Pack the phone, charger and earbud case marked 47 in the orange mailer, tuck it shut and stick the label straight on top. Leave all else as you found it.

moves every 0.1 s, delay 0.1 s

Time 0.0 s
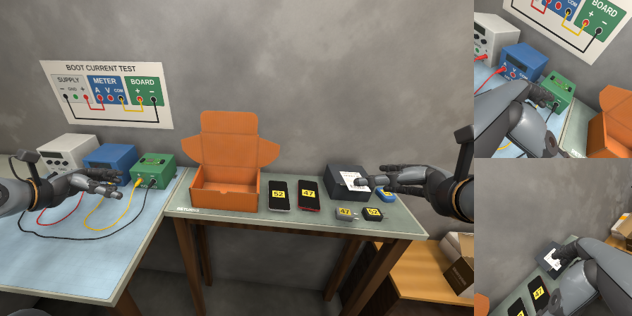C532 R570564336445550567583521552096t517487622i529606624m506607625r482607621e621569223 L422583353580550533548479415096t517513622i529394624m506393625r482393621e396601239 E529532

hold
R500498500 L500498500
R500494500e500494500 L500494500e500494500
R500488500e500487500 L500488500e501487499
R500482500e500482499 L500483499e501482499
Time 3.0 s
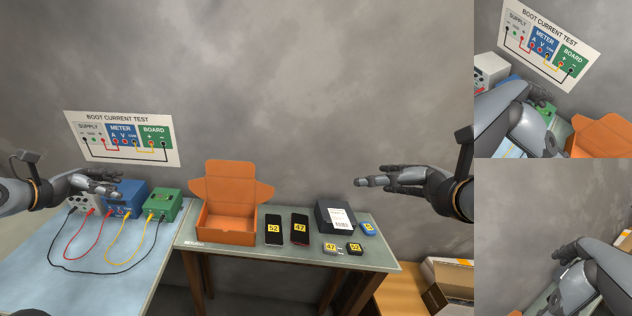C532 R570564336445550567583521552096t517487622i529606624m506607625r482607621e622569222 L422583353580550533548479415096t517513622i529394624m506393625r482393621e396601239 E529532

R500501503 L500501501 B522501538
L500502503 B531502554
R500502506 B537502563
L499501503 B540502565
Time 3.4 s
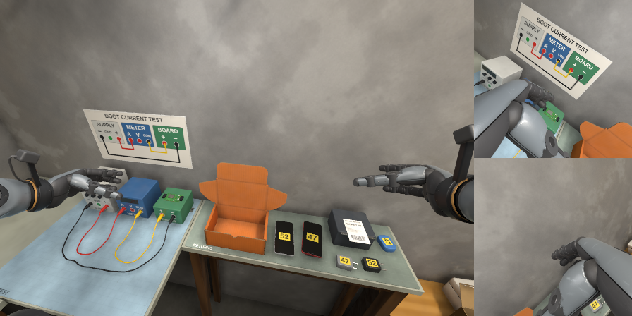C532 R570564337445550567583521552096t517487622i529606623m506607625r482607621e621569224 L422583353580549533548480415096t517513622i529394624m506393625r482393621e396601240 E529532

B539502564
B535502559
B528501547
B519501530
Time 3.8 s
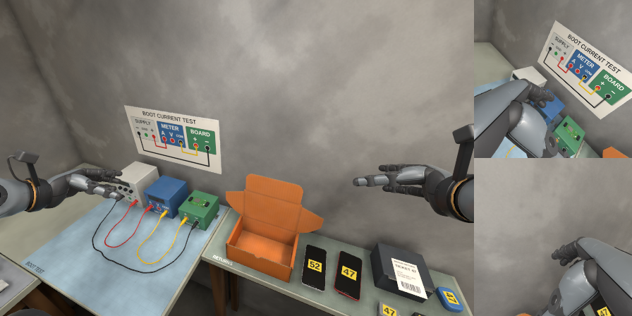C532 R570564337445550567583522552096t517487622i529606624m506607625r482607621e621569222 L422583353580550533548479415096t517513622i529394624m506393625r482393621e396601238 E529532

L500499498 B509500512
R500498495 L502498497
hold
L500499498
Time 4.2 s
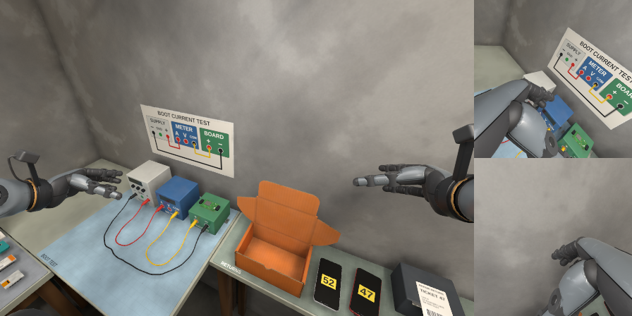C532 R570564336445550567583522552096t517487622i529606623m506607625r482607621e621569222 L422583353580550533548479415096t517513622i529394623m506393625r482393621e396601238 E529532

hold
R501501503
hold
hold
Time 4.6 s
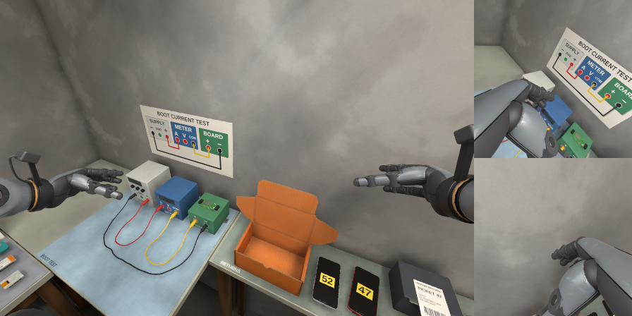C532 R570564336445550567583521552096t517487622i529606624m506607625r482607621e621569222 L422583353580550533548479415096t517513622i529394623m506393625r482393621e396601239 E529532

hold
E493504
E471516
E439535
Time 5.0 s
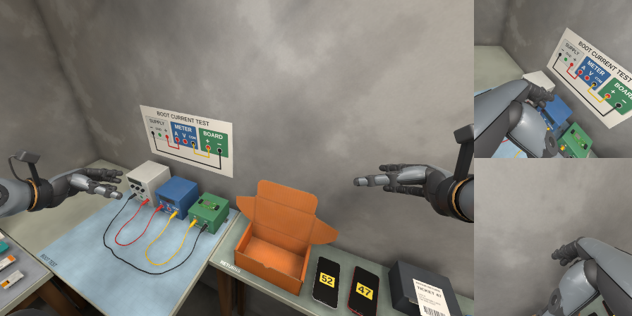C532 R570564337445550567582521553096t517487622i529606623m506607625r482607621e622569223 L422583353580549533548479415096t517513622i529394623m506393625r482393621e396601239 E528533

E408553
E388564
E385566
E401557
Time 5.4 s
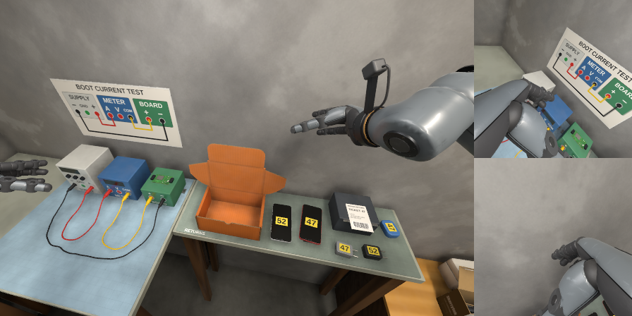C545 R523560358423550540556521580096t517487622i529606623m506607625r482607621e615564274 L380579316561550562577479440096t517513622i529394623m506393625r482393621e401596201 E506546

E433538
L500500501
hold
hold
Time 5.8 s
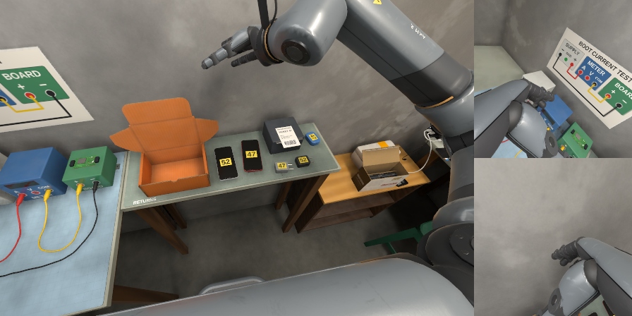C555 R487557362415550517531521593096t517487622i529606623m506607625r482607621e599562307 L362576282541550576591479464096t517513622i529394623m506393625r482393621e414594177 E489555

R501500500
hold
hold
hold
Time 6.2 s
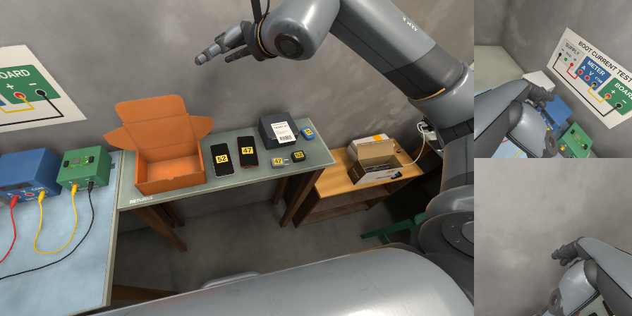C555 R485557362415550515529521593096t517487622i529606623m506607625r482607621e597562308 L361576280540550577592479466096t517513622i529394623m506393625r482393621e414594176 E488555

Lm500503500
Lm500519498r501513502
Lm500547484r504545493
Li500501500m500555461r505560469
Lm500538456r503546451
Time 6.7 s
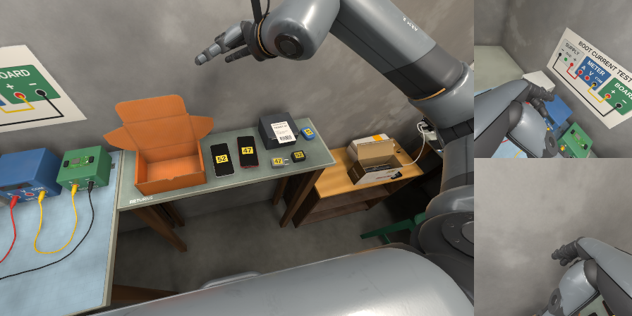C555 R485557362415550515529521593096t517487622i529606623m506607625r482607621e598562308 L361576280540550577592479466084t517513622i529394624m506431615r485427619e414594176 E488555

Lm500515469r501520456
R499500500 L500500499
hold
Lm500500499r500500497
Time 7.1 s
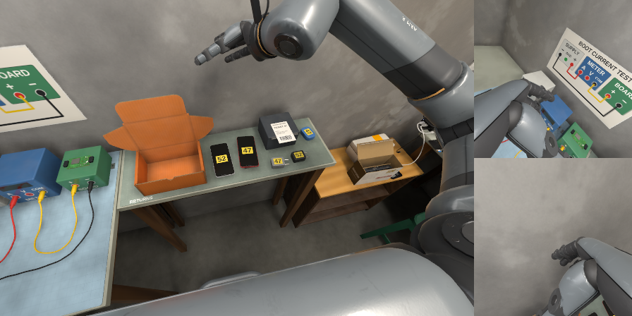C555 R484557362415550515529521593096t517487622i529606624m506607625r482607621e597562309 L361576280540550577592479466070t517513622i529395624m506456576r487460568e415594176 E488555

Rm500497500 Lr500500499
Rm500480498r501487501
Rm500453484r503461495
Ri500499500m500445461r505440469
Rm500462456r503451452
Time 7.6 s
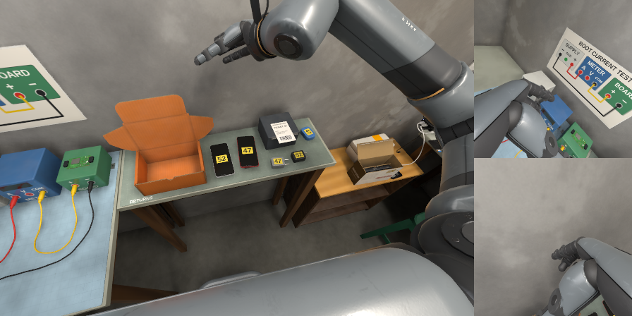C555 R484557362415550515529521593090t517487622i529606623m506581621r484588622e597562309 L361576280540550577592479466071t517513622i529395624m506456575r487460567e415594176 E488555

Rm500486469r501477455
R501500500m500497487
hold
Rr500500497
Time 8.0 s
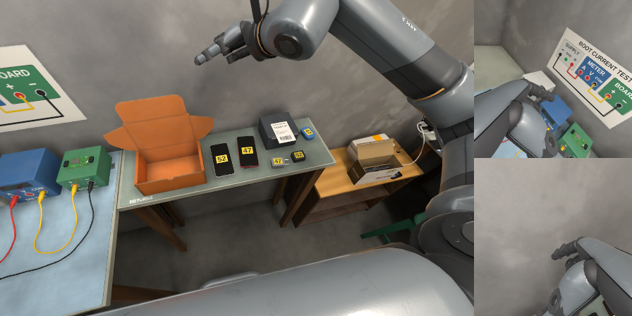C555 R485557362415550515529521593071t517487622i529605624m506544576r487540568e597562308 L361576280540550577592479466071t517513622i529395624m506456575r487460567e415594176 E488555

R501501500499501501500
R503505502494503503500
R506512504486505507500e503501497
R511519506478509511500e507501494
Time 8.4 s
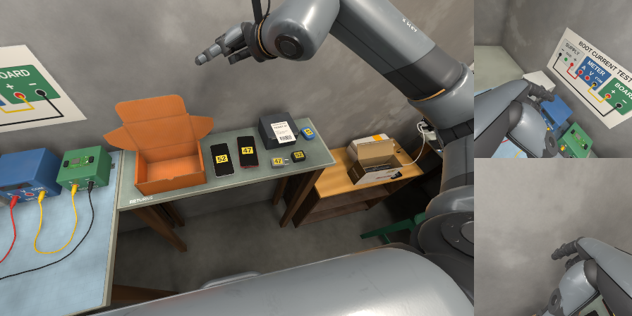C555 R485558363414549515531525592071t517487622i529605624m506544575r487540567e598562308 L361576280540549577592479466071t517513622i529395624m506456575r487460567e415594176 E488555

R516525509470514515500e506503493 L501500501
R521530510462519519500e507505491
R526533511456525521500e510504489
R531536512451530523500e510504488
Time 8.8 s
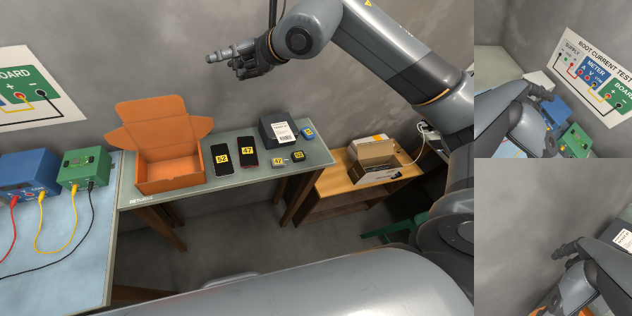C555 R491567366408535515536568564071t517487622i529605624m506544575r487540567e601564305 L361576280540549577592479466071t517513622i529395624m506456575r487460567e415594176 E488555

R536536513448534524500e512503486
R541535514446538524500e512503485
R546534514444541524500e511504485
R549531513444543523500e511502485
